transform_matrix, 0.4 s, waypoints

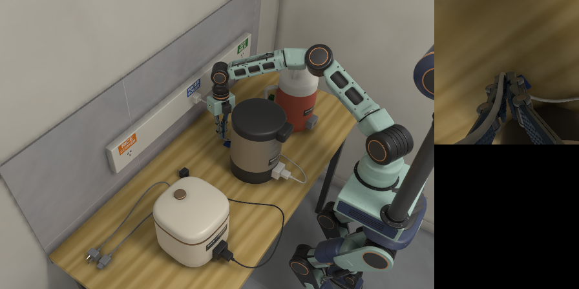R 626 62 41, -10 8 -99, -39 -92 -4, 3. Base. Camera -53 1076 1273, 39 -56 -73, -82 -57 1
matrix: 0.916 -0.390 -0.096 0.626 -0.383 -0.920 0.082 0.062 -0.121 -0.038 -0.992 0.041; gripper: 0.003
base: 0.000 0.000 0.000

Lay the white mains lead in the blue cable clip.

matrix: 0.921 -0.375 -0.107 0.629 -0.370 -0.927 0.065 0.059 -0.124 -0.021 -0.992 0.024; gripper: 0.000
